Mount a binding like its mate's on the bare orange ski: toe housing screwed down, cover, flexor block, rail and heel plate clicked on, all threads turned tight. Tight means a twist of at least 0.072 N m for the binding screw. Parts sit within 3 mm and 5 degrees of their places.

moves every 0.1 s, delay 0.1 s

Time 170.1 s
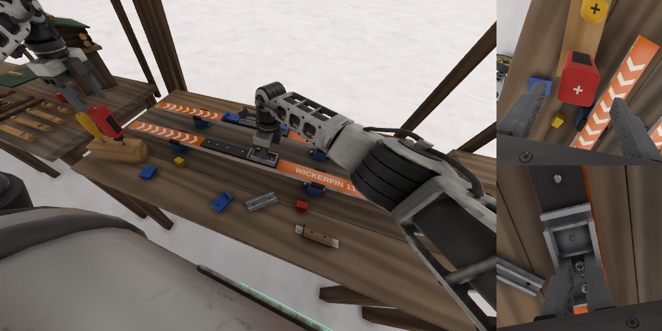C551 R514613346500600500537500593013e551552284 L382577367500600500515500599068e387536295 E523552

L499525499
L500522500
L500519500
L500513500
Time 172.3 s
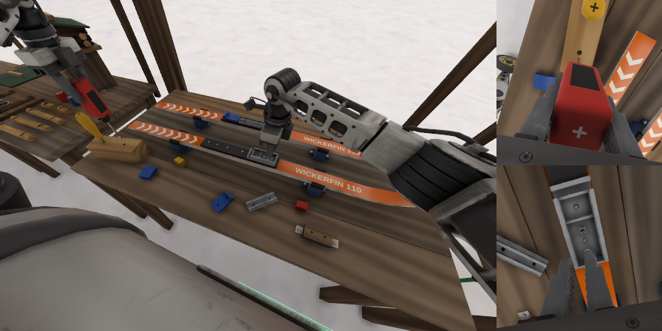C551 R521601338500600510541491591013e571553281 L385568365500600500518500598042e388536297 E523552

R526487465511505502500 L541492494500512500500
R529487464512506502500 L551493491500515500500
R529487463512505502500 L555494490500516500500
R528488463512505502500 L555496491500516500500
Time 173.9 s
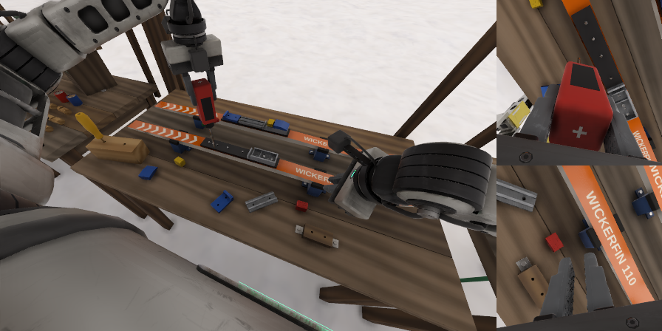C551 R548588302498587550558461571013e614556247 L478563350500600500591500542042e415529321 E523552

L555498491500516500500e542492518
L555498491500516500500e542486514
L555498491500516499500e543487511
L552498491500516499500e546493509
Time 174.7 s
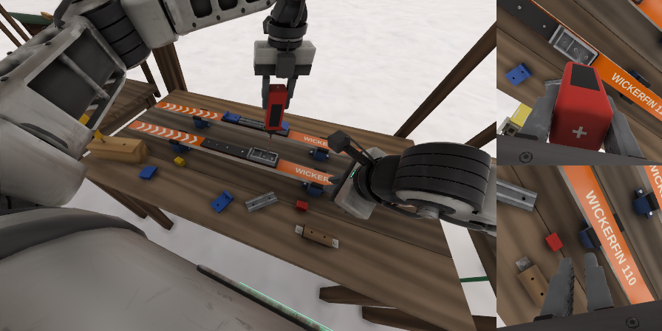C551 R548589302497587550558461572013e614556247 L519563343500600499600500500042e450523330 E523552

L505499499
hold
hold
hold
L499503500
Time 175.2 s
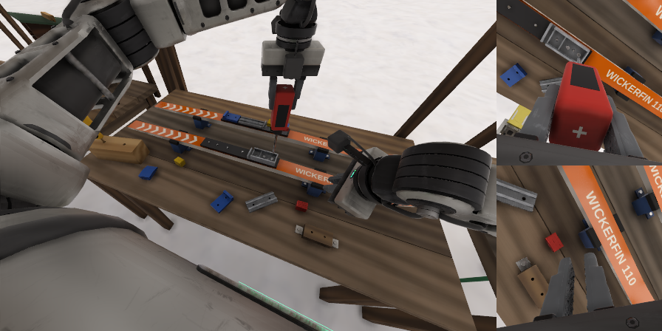C551 R548588302497587550558461572013e614556247 L521563343500600500600500499042e451523330 E523552

L499508501
L499512501
L499512500
L499509500
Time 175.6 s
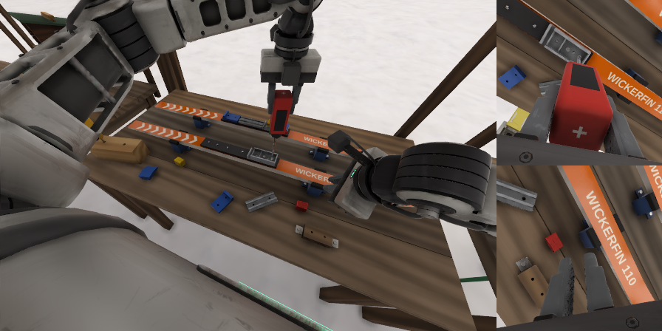C551 R548589302497587550558461572013e614556247 L521568343500600500600500499042e451525330 E523552

L500507500
L500508500
L500512500
L500513500
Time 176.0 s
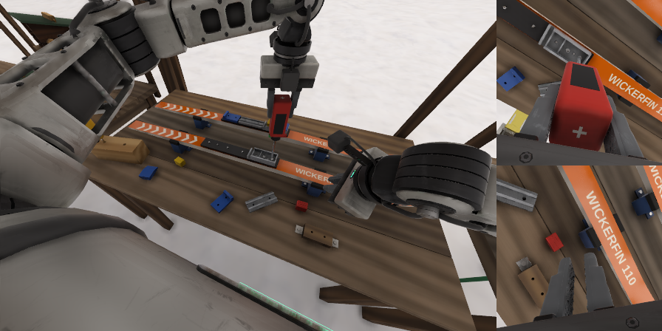C551 R548588303497587550558461571013e614556247 L521569344500600501600500499042e451526331 E523552

hold
hold
hold
hold
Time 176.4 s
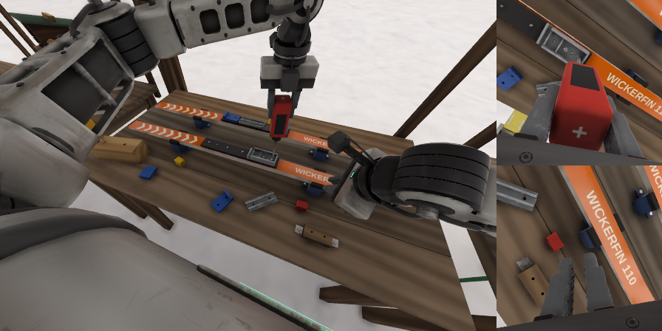C551 R548589303497587550558461571013e614556247 L521569343501600500600499499042e450526331 E523552

L499513502
hold
hold
hold
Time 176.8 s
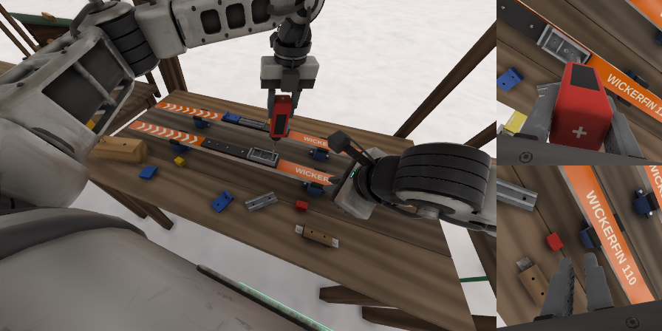C551 R548589303497587550558461571013e614556247 L521569343501600501600499499042e450526331 E523552

hold
hold
hold
hold
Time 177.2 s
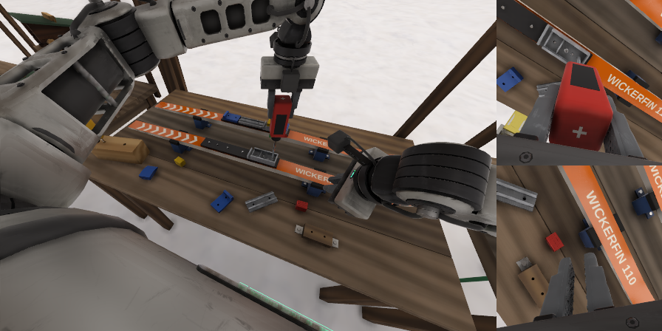C551 R548588303497587550558461571013e614556247 L521570343501600501600499499042e450526331 E523552

L498512502
hold
L500512500
hold
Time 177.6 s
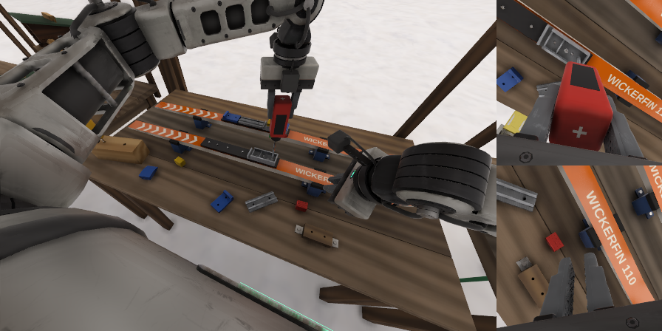C551 R548588303497587550558461571013e614556247 L521570343501600500600499499042e450526331 E523552

hold
L500512502
hold
hold
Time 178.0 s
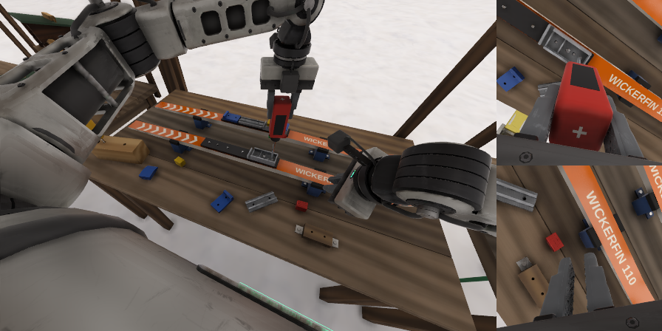C551 R548588303497587550558461571013e614556247 L521571343500600500600500499042e450526330 E523552

hold
hold
hold
hold
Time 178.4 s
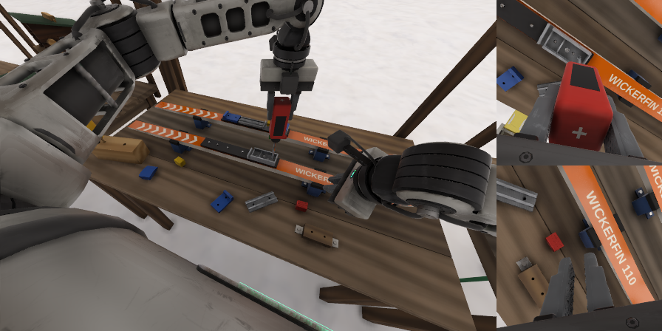C551 R548588303497587550558461571013e614556247 L521571343500600500600500500042e450527330 E523552

hold
hold
L499509501
hold
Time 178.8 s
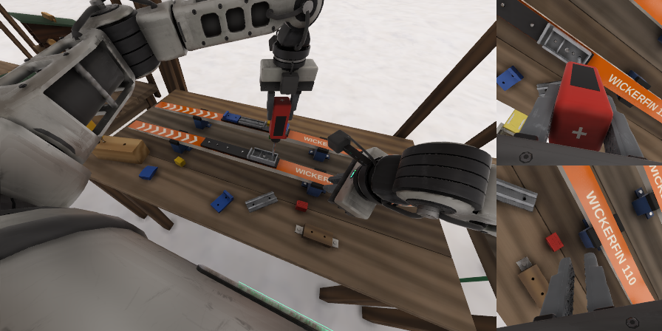C551 R548588303497587550558461571013e614556247 L521571343500600500600500501042e450527330 E523552

hold
R500501501
hold
hold
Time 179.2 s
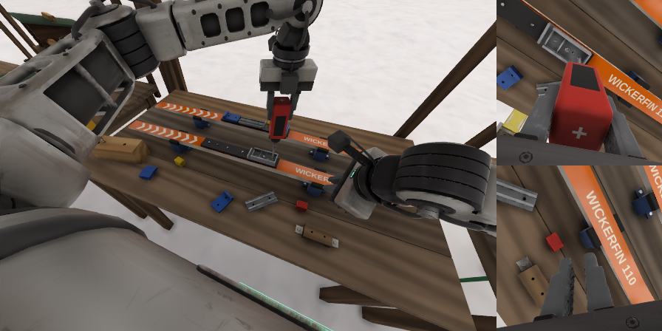C551 R548589303497587550558461571013e614556247 L521571343501600500600499501042e450527330 E523552

L500501501
L499493501
L498485501
L496479501
L489474503
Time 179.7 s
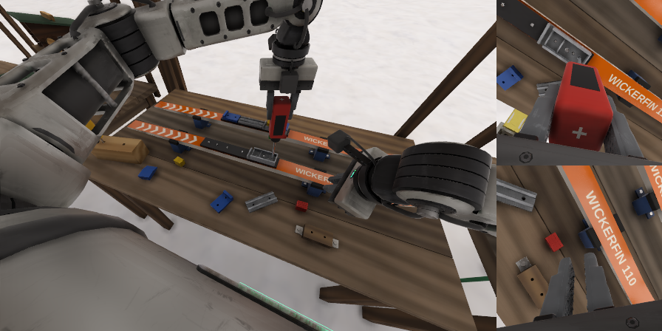C552 R548588302497587549558461572013e614556246 L520570343501600499600499501042e449526329 E523552

L483471505
L485488504
L490499506
L495500503
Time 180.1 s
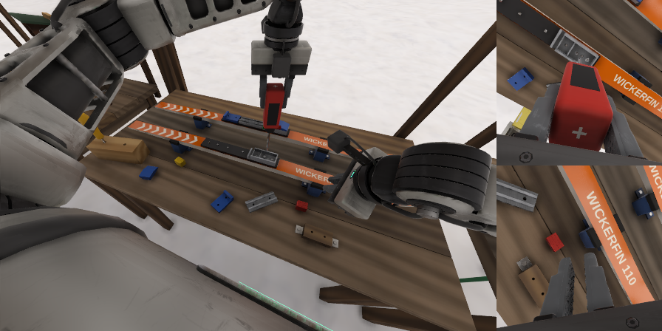C551 R548589302497587550558461572013e614556247 L515563346500600500600500499042e445523330 E523551

hold
hold
hold
hold
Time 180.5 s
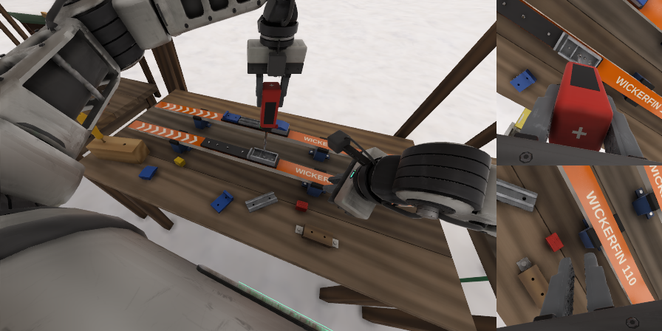C551 R548589302497587550558461572013e614556247 L514563346500600500600500499042e445523330 E523552

hold
L500504500
L501508500
L500511500
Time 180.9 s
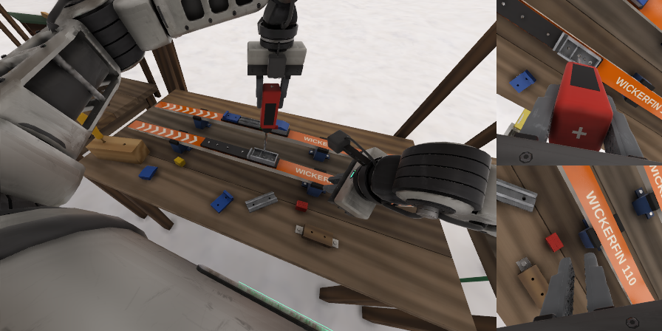C551 R548589302497587550558461572013e614556247 L514565346500600500600500499042e445524330 E523552

L500511499
L500509499
L500507500
L500508500
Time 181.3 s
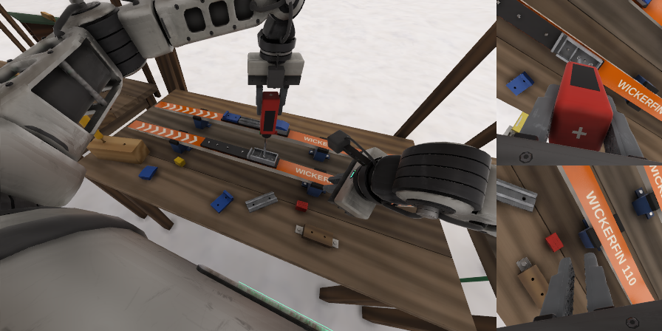C551 R548589302497587550558461572013e614556247 L514570346500600500600500499042e444526330 E523552

L500510500
L500510500
L500510501
hold
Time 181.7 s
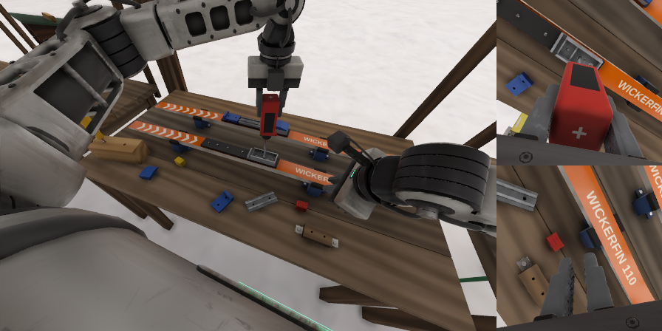C551 R548589303497587550558461571013e614556247 L514570346500600500600500499042e445527330 E523551

hold
hold
hold
hold
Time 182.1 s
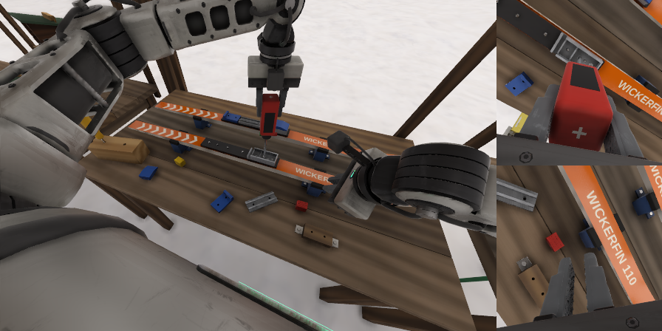C551 R548589303497587550558461571013e614556247 L514570346500600500600500499042e445527330 E523552

hold
hold
hold
L500510501
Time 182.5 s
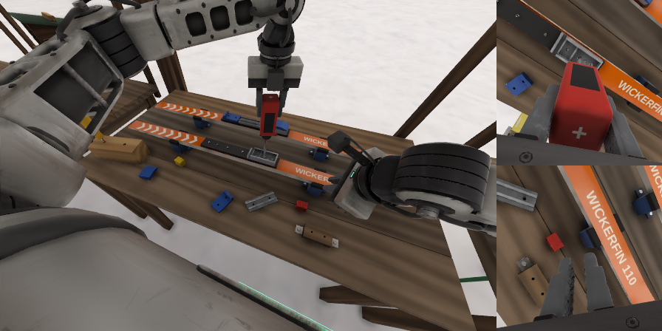C551 R548589303497587550558461571013e614556247 L514570346500600500600500499042e445527330 E523552

hold
hold
hold
hold
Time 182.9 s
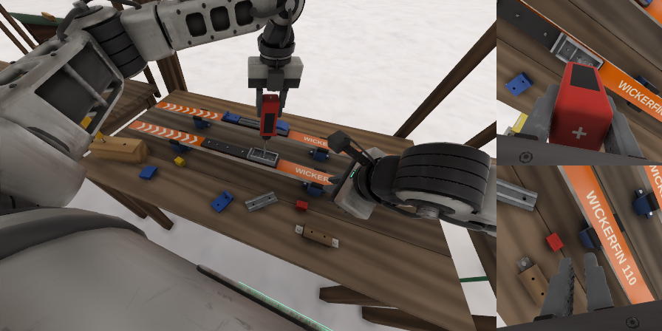C551 R548589303497587550558461571013e614556247 L514571346500600500600500499042e445527330 E523552

hold
hold
hold
hold
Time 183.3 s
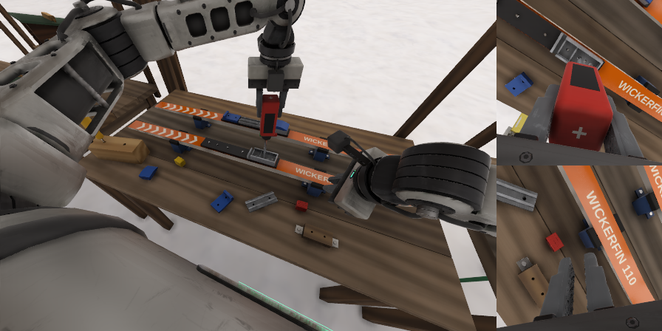C551 R548589303497587550558461571013e614556247 L514571346500600500600500499042e445527330 E523552

hold
hold
hold
L500509501
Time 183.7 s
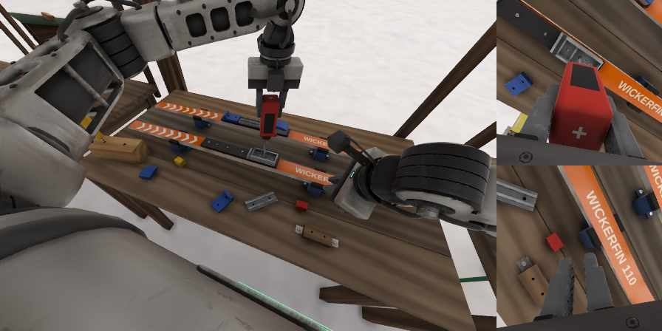C551 R548589303497587550558461571013e614556247 L514571346500600500600500500042e445527330 E523552

hold
hold
hold
hold
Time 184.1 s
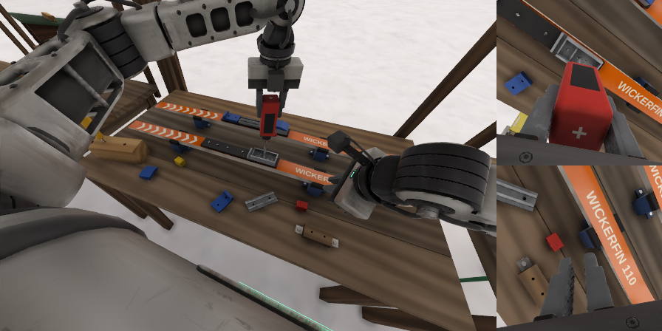C551 R548589303497587550558461571013e614556247 L514571346500600500600500501042e445527330 E523552

hold
hold
hold
L500503500
L500497500
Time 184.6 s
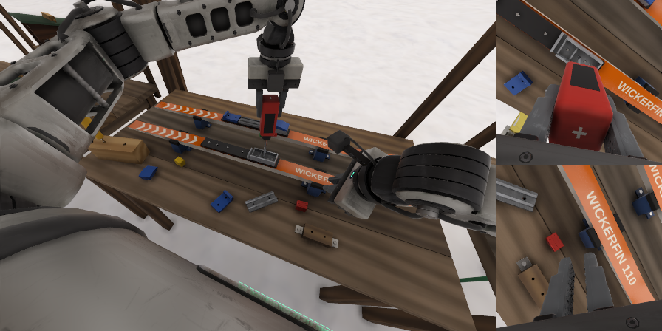C551 R548589303497587550558461571013e614556247 L514571346500600500600500501042e445527330 E523551

L500490500
L498483501
L492477505501497500500
L482472510501491500500
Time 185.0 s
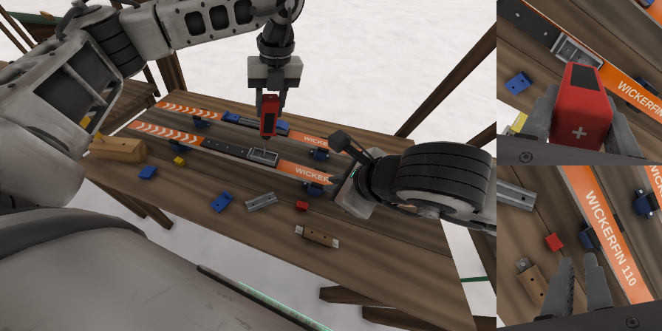C552 R548588302497587549558461572013e614555246 L513570345501600499600499501042e443526329 E523552

L469481516501482501500
L460495524500475501500
L454499528499472500500
L452499527500471500500
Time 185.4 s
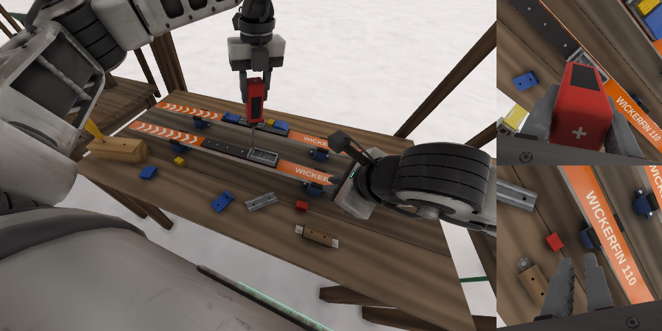C552 R548589302497587550558461572013e614556246 L499563355500600500595500531042e432524327 E523552

L452501525500471500500
L451502525500472500500
L450502522500475501500
L448502517500478501500
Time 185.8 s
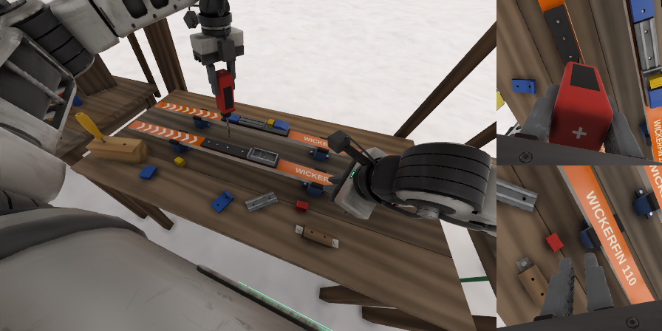C551 R548589302497587550558461572013e614556247 L478563366500600500574500568042e420526324 E523552

L447502512500480500500e471500485
L446501509500482500500
L446501507501485500500
L446501504501486500500
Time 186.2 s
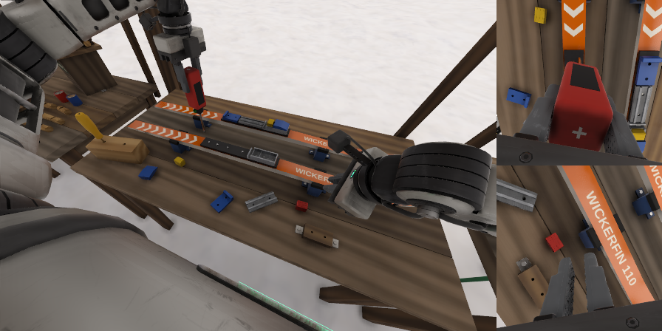C551 R548588302497587550558461572013e614556247 L454564371500600500551500586042e407526317 E523552

L446501501500487500500
L446501500500489501500
L446502499500491501500
L446501497500491500500
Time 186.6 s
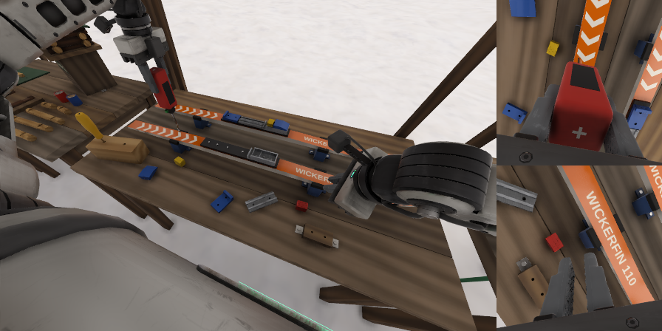C551 R548588302497587550558461572013e614556247 L430566372499600501534500594042e397528309 E523552

L445501495500492500500
L446501494500493500500
L447501493500494500500
L447501493500494501500
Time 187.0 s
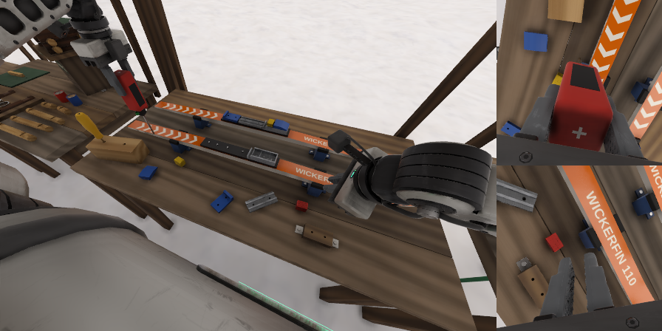C551 R548588302497587550558461572013e614556247 L406567370500600500523500597042e391530301 E523552

L450501492500495501500
L455501493500496500500
L466500494500497500500
L478500496
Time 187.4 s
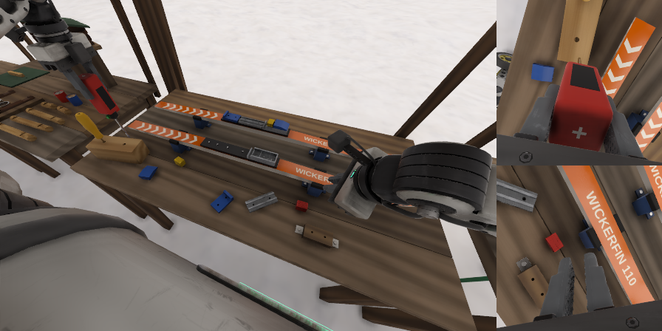C551 R548588302497587550558461572013e614556247 L385567367500600500516500599042e388530297 E523552

L491499498
L498499500
hold
hold
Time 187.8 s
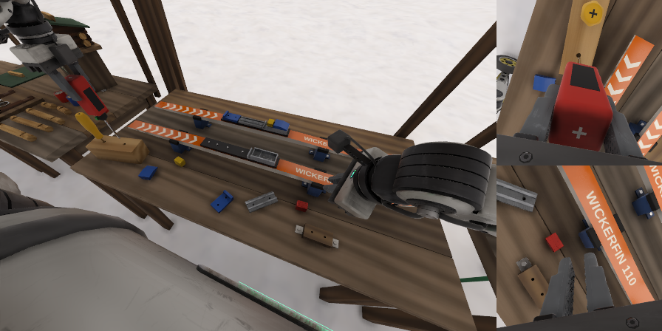C551 R548588302497587550558461572013e614556247 L381568366499600500515500599042e387530296 E523552

L500504499
L500509498
L500512498
L501512499
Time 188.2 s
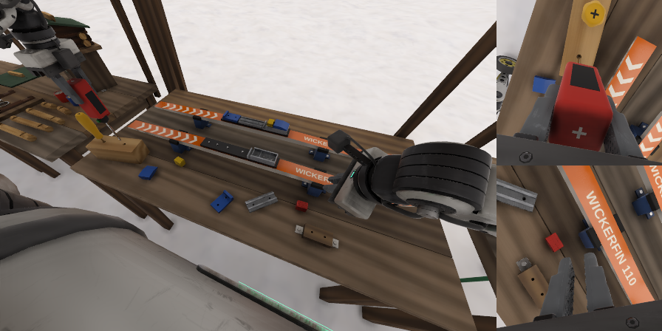C551 R548588302497587550558461572013e614556247 L381571366499600500515500599042e387531295 E523552

L501511500
L500510500
L500511499
L500513499
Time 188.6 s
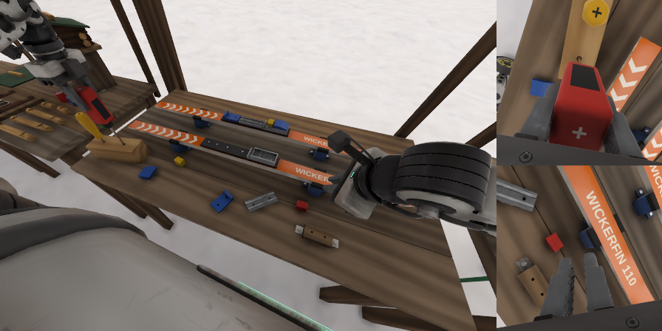C551 R548588302497587550558461572013e614556247 L381577366499600500515500599042e386532294 E523552

L500516500
L500519500
L500521500
L500520500
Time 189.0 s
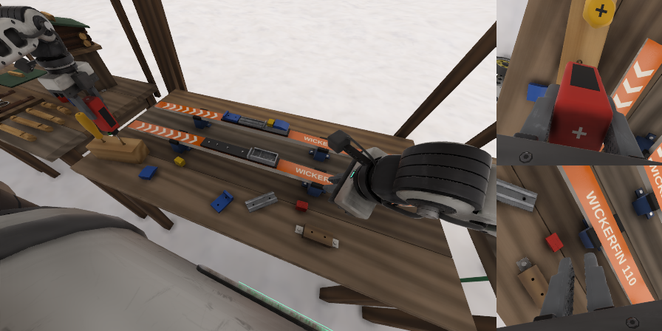C551 R548588302497587550558461572013e614556247 L381585366500600500515500599042e386533294 E523552

L500515500
L500509500
L500504499
hold
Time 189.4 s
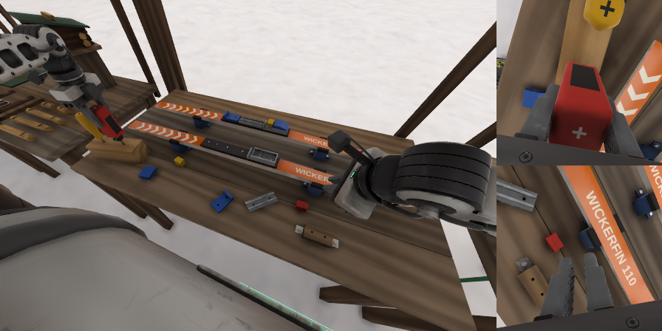C551 R548588302497587550558461572013e614556247 L381590366500600500515500599042e385534294 E523552

L500500500
hold
L500501500500500500524
hold
hold
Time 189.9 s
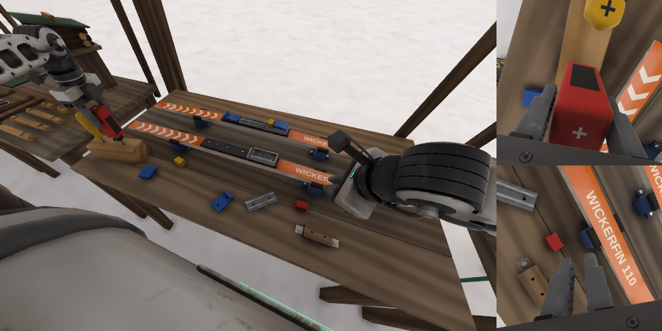C551 R548588302497587550558461572013e614556247 L381590366500600500515500599066e385534294 E523552

hold
L500499500
L500493500
L500485500
